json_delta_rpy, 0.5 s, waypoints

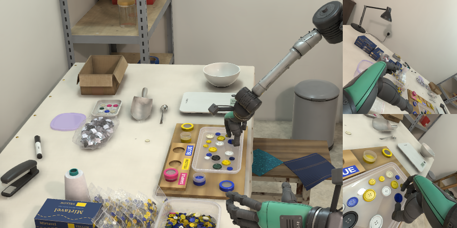R 414 -522 19, 0 1 -100, 18 -98 -1, 20, tips 17 22 106, 17 72 108, 6 43 74, -10 40 66, -22 39 59. L 436 117 274, 22 -96 -19, -97 -23 3, 96, tips 15 12 123, 21 -106 124, 4 -106 125, -13 -107 122, -28 -104 102. Camera 596 999 912, 1 -89 -46, -100 1 -4

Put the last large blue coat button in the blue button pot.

{"right": {"position": {"x": 0.0, "y": -0.1, "z": -7.6}, "rotation": {"roll": -0.1, "pitch": 0.0, "yaw": 0.0}, "grip": 0.20, "thumb": {"thumb_x": 0.5, "thumb_y": 2.5, "thumb_z": 0.0}, "index": {"index_x": 0.5, "index_y": -2.6, "index_z": -0.1}, "middle": {"middle_x": 0.0, "middle_y": -0.2, "middle_z": -0.5}, "little": {"little_x": 0.3, "little_y": 0.0, "little_z": 0.1}}, "left": {"position": {"x": -0.1, "y": 0.0, "z": 0.1}}}
